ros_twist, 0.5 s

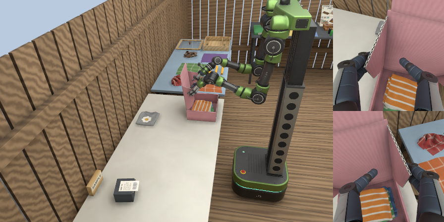R 629 -113 260, 73 -13 -67, -17 -98 0, 50, tips 0 -33 146, 12 32 146, -12 36 147. L 629 114 260, 73 12 -67, 17 -99 1, 51, tips 0 33 146, 12 -33 147, -12 -36 147. Base. Camera 305 1863 1299, 24 -79 -56, -97 -24 -7

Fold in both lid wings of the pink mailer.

right_twist: {linear: {x: -0.008, y: -0.007, z: 0.000}, angular: {x: -0.03, y: -0.02, z: 0.09}}
right_gripper: {position: 0.025}
right_thumb: {thumb_x: 0.000, thumb_y: 0.025, thumb_z: -0.007}
right_index: {index_x: 0.000, index_y: -0.018, index_z: -0.003}
right_middle: {middle_x: 0.000, middle_y: -0.019, middle_z: -0.003}
left_twist: {linear: {x: -0.008, y: 0.007, z: 0.000}, angular: {x: 0.02, y: -0.02, z: -0.09}}
left_gripper: {position: 0.025}
left_thumb: {thumb_x: 0.000, thumb_y: -0.026, thumb_z: -0.008}
left_index: {index_x: 0.000, index_y: 0.022, index_z: -0.004}
left_middle: {middle_x: 0.000, middle_y: 0.020, middle_z: -0.004}
cmd_vel: {linear: {x: 0.000, y: 0.000}, angular: {z: 0.000}}
